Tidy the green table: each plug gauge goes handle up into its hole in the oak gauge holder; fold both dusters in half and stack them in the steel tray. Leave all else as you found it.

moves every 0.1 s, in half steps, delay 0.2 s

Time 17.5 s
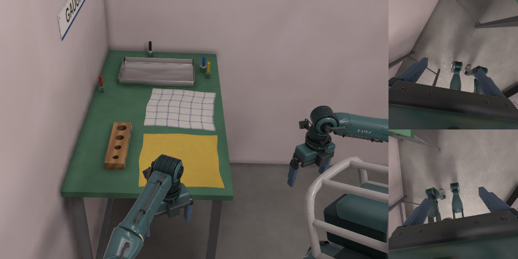C538 R593716468500600500589500545110e666674464 L489731431500600500589500546110e467688360

hold
R500496500 L500496500
R500484500e500484500 L500484500e500484500
R500466500e500466500 L500466500e500466500
R500452500e500454500 L500452500e500454500
R500446500e498452499 L500446500e502452501
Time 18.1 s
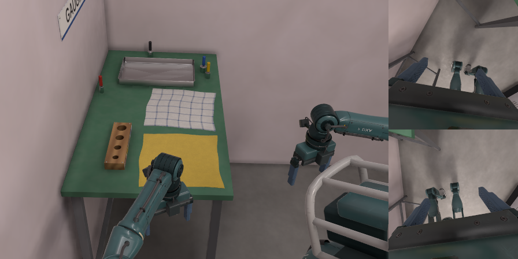C538 R592714468500600499589500545110e666673464 L489729431500600500589500546110e467687361

R500452500e500456500 L500450500e500454500
R500454500e500456500 L500454500e500456500
R500456500e500456500 L500458500e500458500
R500456500e500456500 L500458500e500458500
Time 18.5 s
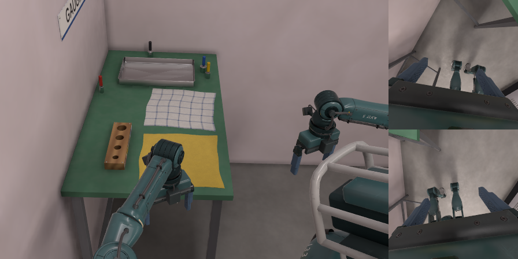C538 R593703468501600500589500545110e666663464 L489718431500600500589500546110e467677361

R500460500e500458500 L500458500e500458500
R500466500e502460501 L500466500e500460500
R500480500e502470501 L500480500e498470499
hold
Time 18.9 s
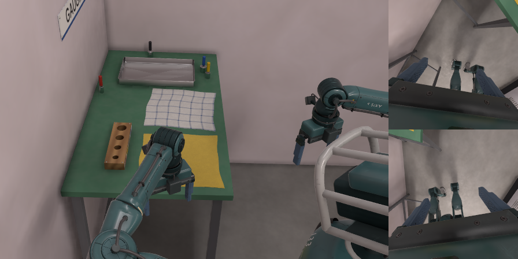C538 R593694468500600500589500545110e666654464 L489709431500600500589500546110e467668361

hold
hold
hold
hold
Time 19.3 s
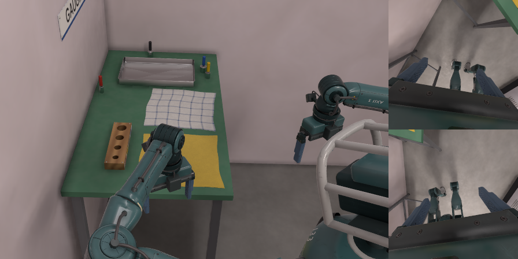C538 R593692468500600499589500545110e666650464 L489708431500600500589500546110e467664360

hold
B502498501
B504496501
B506494502
B508492503
B510490504
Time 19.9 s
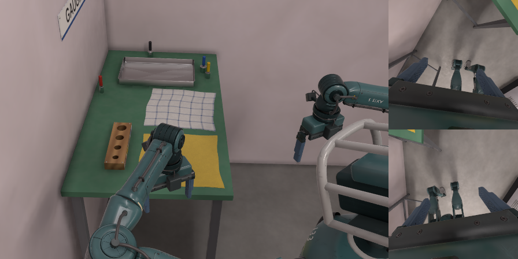C538 R593692469500600500589500545110e666650465 L489708432500600500589500547110e467664361

B512488504
B514486504
B516484505
B517482506
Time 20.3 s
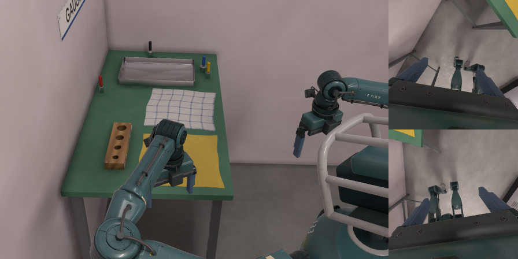C538 R593692475500600500589500546110e667650471 L491708436500600500588500547110e469664365

B519480507
B521478508
B523477508
B525476508
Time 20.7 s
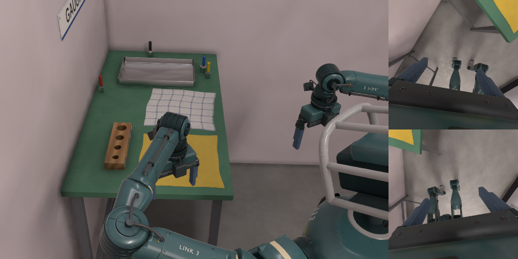C538 R595692484501600500588500548110e669650483 L493707444500600500587500549110e472664373

B526474509
B528472510
B529470510
B531469510
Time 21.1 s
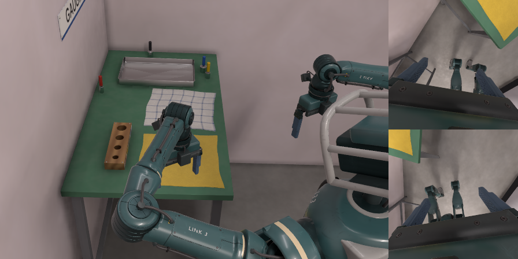C538 R596692498501600500587500550110e670650498 L495708456500600500586500551110e476664384

B532468511
B533467512
B534465512
B536464512
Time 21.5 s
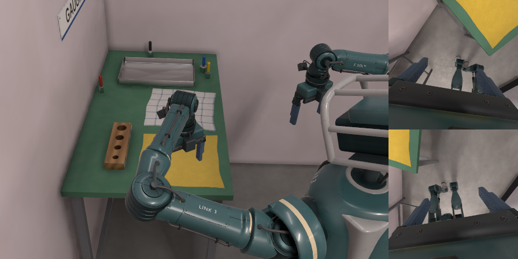C538 R598692516501600500585500553110e671650518 L498707470500600500584500554110e481664398

B537463512
B538463513
B538462513
B539461513
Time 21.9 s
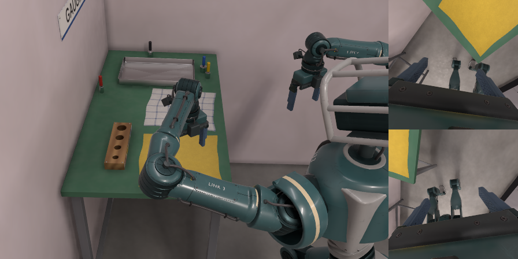C538 R599692536501600500583500556110e672650541 L501707487500600500582500557110e487664414

B539460514
B540460514
B540460514
B541459514
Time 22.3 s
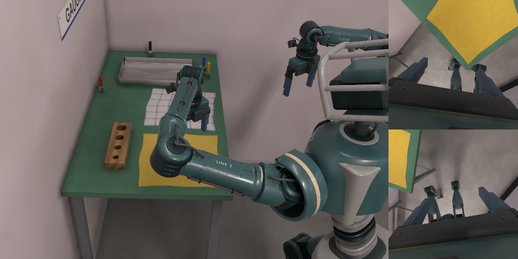C538 R599692559501600500581500559110e672650567 L503707505500600500580500560110e492664432

B541459514
B541459514
B541459514
B541460514
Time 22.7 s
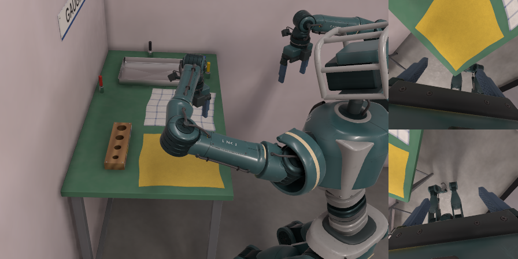C538 R598692582501600500578500562110e671650593 L504707525500600500577500563110e497664451

B541459514
B541460514
B540460514
B539461513
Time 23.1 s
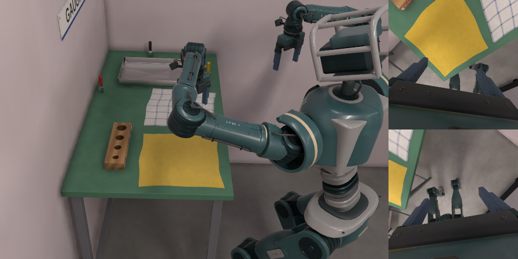C538 R596692606501600500576500565110e669650620 L505708544500600500575500566110e500664471

B539461513
B538462513
B537462513
B536463513
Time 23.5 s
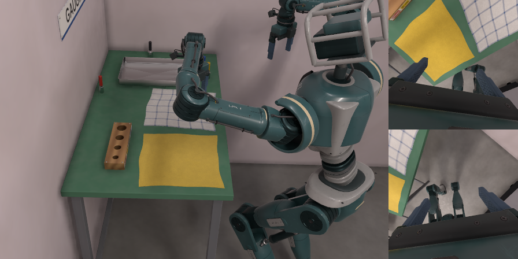C538 R594692628501600500573500568110e665650645 L505707563500600500572500569110e503664490

B536465512
B535466512
B533467511
B532468511
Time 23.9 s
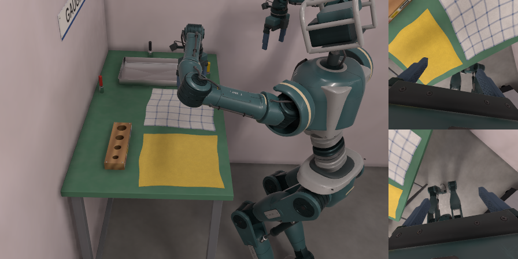C538 R590692649501600500570500571110e661650669 L504707581500600500569501572110e505664507

B530469510
B529471510
B528472510
B526474509
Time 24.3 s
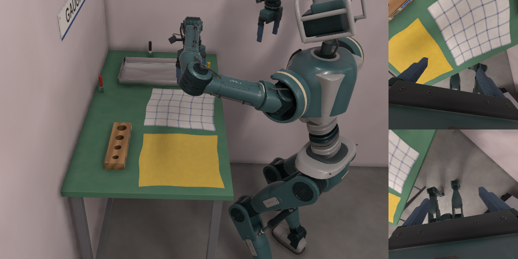C538 R587692668501600500568500573110e657650689 L503707597500600499567500574110e506664523

B524475508
B523477508
B521479508
B519481507
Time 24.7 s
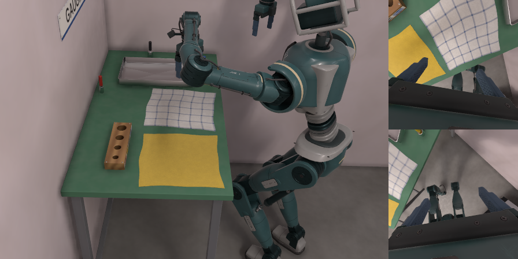C538 R583692683501600500566500575110e653650706 L502708609500600499565501576110e507664535

B517482506
B516484505
B514486504
B512489504
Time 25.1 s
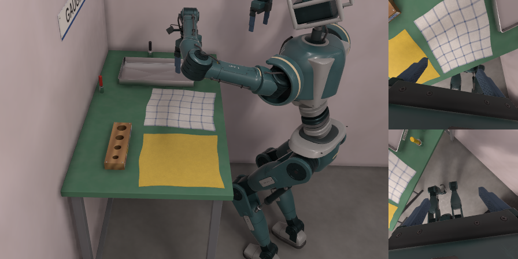C538 R581692693501600500564500577110e650650719 L500708618500600499563500577110e507664545

B509490504
B507492503
B505494502
B504497501
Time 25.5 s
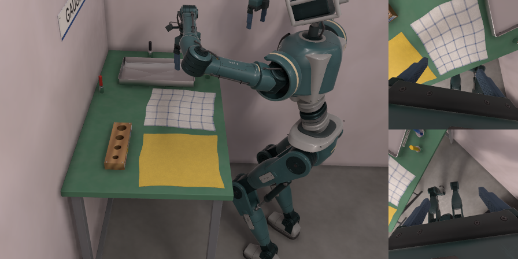C538 R579692700501600500563500577110e648650726 L499708624500600499562500578110e507664551

hold
hold
hold
hold
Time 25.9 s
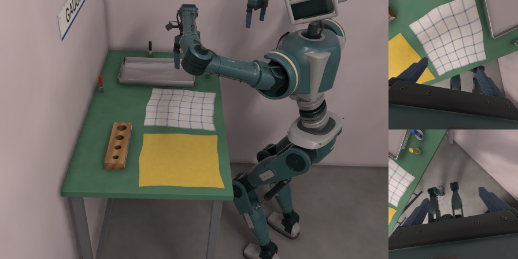C538 R578692702501600500563500578110e647650729 L499708626500600499562501578110e507664553

hold
R510522509501500503500 L508506521501498503492
R518546521504500506500 L518514548504498506479
R529570533508500509500 L528520574506496508500
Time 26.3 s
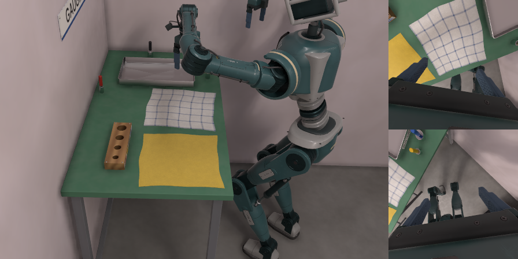C538 R578693702500600500563500578110e647650728 L499708626500600500562500579110e507664553

R534584538509500511500 L534524589507496511475
R537590542509500511500e566554515 L536526596508494513500e498486577
R539592542509500511500e568554510 L536528596510494514479e503486581
R539592542509500511500e570560506 L536526596511494512500e506490584
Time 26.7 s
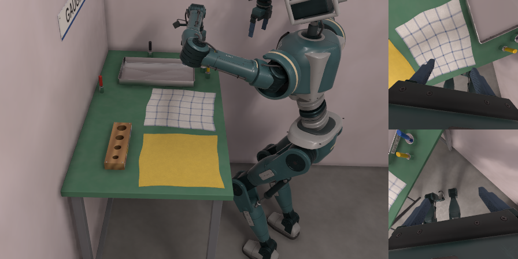C538 R585708709494600505563500578110e656659733 L505712643493600504560501580077e506663564

R537592542509500511500e570562500 L537526598509496511481e511494590
R535590541509500511500 L537528600509496511500e516498594
R534582536509500511500 L537528598511494512492e522500593
R527562528508500509500 L535526598511494512500
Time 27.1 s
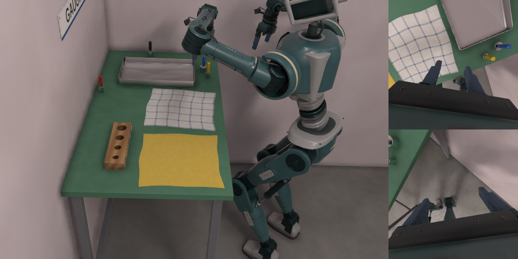C538 R593728718485598512563500578110e671671734 L513718664483598509556502583047e507661582

R519542519504500506500 L535526598510494514500
R509522511 L535526598508494513500
L535528598508496513500
L535524593511496512500e551512582
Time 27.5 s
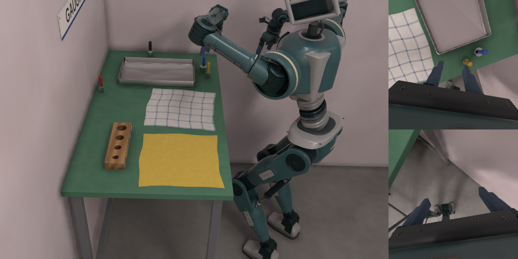C538 R598741724480597516563500578110e682680732 L521724685474595515552501585044e512661602

L531522584509496511500
L524516567508496509500
L515512545504498506500
L505506523503498503500
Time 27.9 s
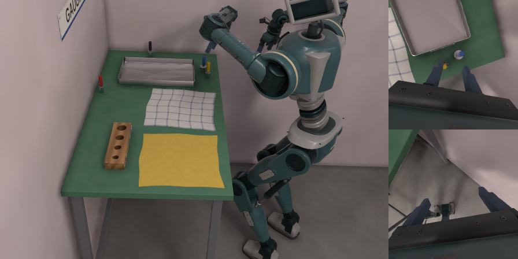C538 R598741724480597516563500578110e682681731 L528729704465592519550501587044e523665621

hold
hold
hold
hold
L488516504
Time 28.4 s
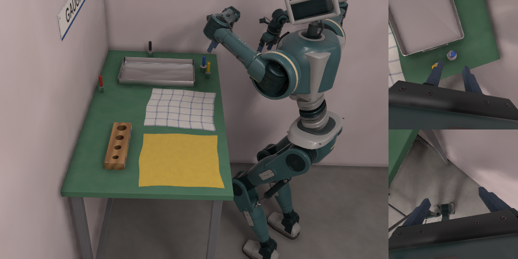C538 R598741724480597516563500578110e682681731 L529730708463591520549500587044e527667626

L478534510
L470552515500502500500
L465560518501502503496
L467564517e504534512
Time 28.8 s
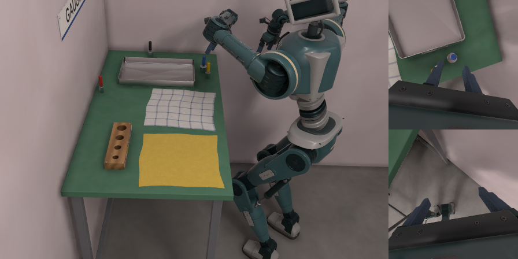C538 R598741724480597516563500578110e682681731 L526735709463591520549500587044e527670627

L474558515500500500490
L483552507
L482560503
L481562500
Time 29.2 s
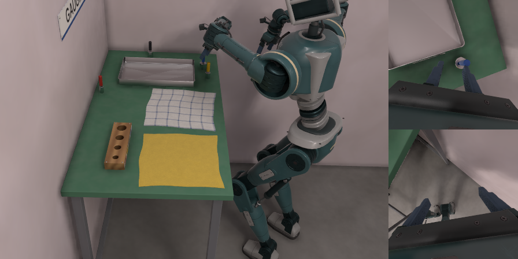C538 R599740723480597516563500578110e682681731 L521743713462590524550498587043e528676629

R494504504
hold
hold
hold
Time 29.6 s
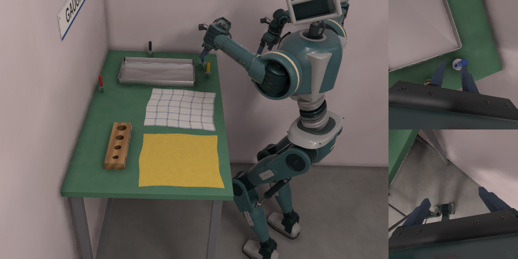C538 R599740723480597516563500578110e682681731 L520743715462588528550495586034e527677629

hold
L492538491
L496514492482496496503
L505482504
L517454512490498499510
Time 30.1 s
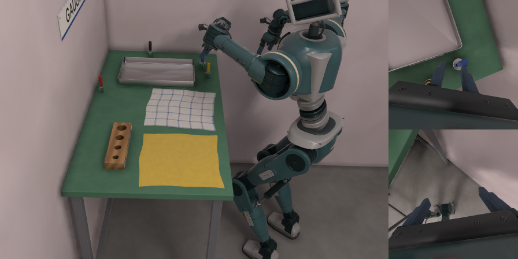C538 R598741723480597516563500578110e682681731 L520743714462589526550496586034e527677628

L529446520
L530464518
L519488513
hold
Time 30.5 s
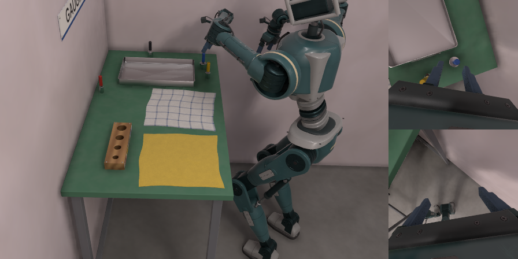C538 R598740724480597516563500578110e682681731 L524735717463590521549499587044e531675632

hold
hold
L491522503e503506503
L480544508500500500495
L477560513
